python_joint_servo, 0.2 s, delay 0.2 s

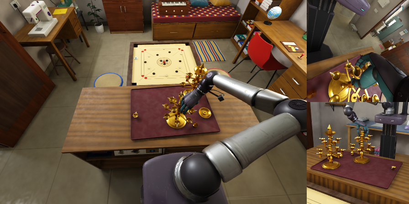R joints 69 75 68 93 148 -77 64, 432 -102 1016, 4 10 -99, -49 87 7, 41, tips 15 19 125, 24 75 125, 6 75 126, -10 41 66, -21 39 60. Torso joints 841. Base. Head -6 54. Camera 15 144 1717, 58 -6 -81, -10 -100 0
arm.servo_j([1.201, 1.306, 1.185, 1.624, 2.574, -1.340, 1.111])
arm.gripper.move(0.041)
arm.move_thumb(0.015, 0.019, 0.125)
arm.move_index(0.024, 0.075, 0.125)
arm.move_middle(0.006, 0.075, 0.126)
arm.move_ring(-0.010, 0.041, 0.066)
arm.move_little(-0.021, 0.039, 0.060)
torso.move(0.841)
base.move(0.000, 0.000, 0.000)
head.move(-0.099, 0.951)

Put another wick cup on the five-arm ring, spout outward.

arm.servo_j([1.164, 1.267, 1.315, 1.710, 2.588, -1.344, 1.280])
arm.move_index(0.023, 0.075, 0.125)
arm.move_little(-0.021, 0.039, 0.059)
torso.move(0.842)
head.move(-0.099, 0.950)
